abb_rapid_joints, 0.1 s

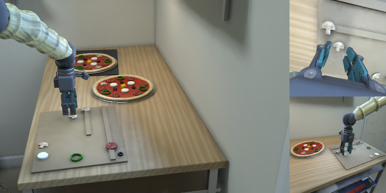R joints 129 32 48 123 111 59 78, 590 -82 55, 0 0 -100, -9 -100 0, 47. Torso joints 566. Camera 686 -1384 715, 14 89 -44, 99 -16 -1
MoveAbsJ [129.2,31.7,48.4,123.3,110.9,59.1,78.4], vmax, fine, tool0;
g_MoveTo 47.2;
Set_torso [565.7];

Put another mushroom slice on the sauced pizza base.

MoveAbsJ [128.3,31.4,47.7,123.3,109.7,58.1,78.8], vmax, fine, tool0;
